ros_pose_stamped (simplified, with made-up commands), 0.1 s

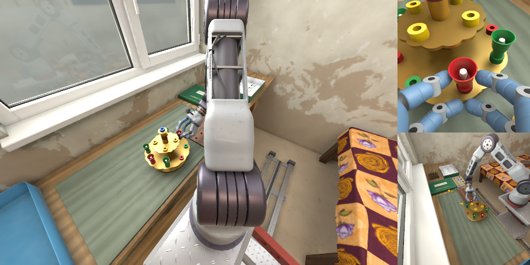R 633 -228 95, 22 76 -61, 95 -30 -3, 26, tips 19 -21 145, 18 22 146, -18 9 141, -18 -9 141. Base. Head -53 45. Camera 252 125 623, 43 -56 -71, -80 -60 0
pose: {position: {x: 0.6328, y: -0.2279, z: 0.0948}, orientation: {x: -0.728, y: -0.523, z: -0.348, w: 0.273}}
gripper: {position: 0.0263}
thumb: {thumb_x: 0.0191, thumb_y: -0.0208, thumb_z: 0.1452}
index: {index_x: 0.0184, index_y: 0.0216, index_z: 0.1458}
middle: {middle_x: -0.0184, middle_y: 0.0087, middle_z: 0.1413}
ring: {ring_x: -0.0184, ring_y: -0.0085, ring_z: 0.1411}
base: {forward: 0.0000, left: 0.0000, turn_left: 0.000}
head: {pan: -0.923, tilt: 0.788}

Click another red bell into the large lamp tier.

pose: {position: {x: 0.6320, y: -0.2285, z: 0.0958}, orientation: {x: -0.728, y: -0.523, z: -0.348, w: 0.274}}
gripper: {position: 0.0298}
thumb: {thumb_x: 0.0192, thumb_y: -0.0223, thumb_z: 0.1451}
index: {index_x: 0.0184, index_y: 0.0226, index_z: 0.1458}
middle: {middle_x: -0.0184, middle_y: 0.0167, middle_z: 0.1433}
ring: {ring_x: -0.0184, ring_y: -0.0165, ring_z: 0.1431}
base: {forward: 0.0000, left: 0.0002, turn_left: 0.000}
